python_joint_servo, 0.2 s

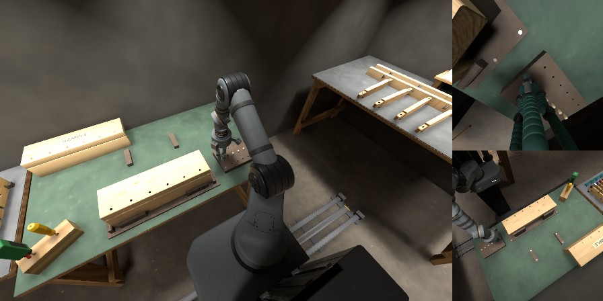R joints 43 -38 56 103 -6 25 -100, 546 -136 48, 0 0 -100, 100 -1 0, 20. Torso joints 858. Base. Camera 6 133 866, 55 -30 -78, -48 -88 0
arm.servo_j([0.750, -0.670, 0.972, 1.801, -0.104, 0.431, -1.754])
arm.gripper.move(0.020)
torso.move(0.858)
base.move(0.000, 0.000, 0.000)

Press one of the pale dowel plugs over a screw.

arm.servo_j([0.803, -0.739, 0.983, 1.773, -0.109, 0.450, -1.737])
arm.gripper.move(0.000)
torso.move(0.859)
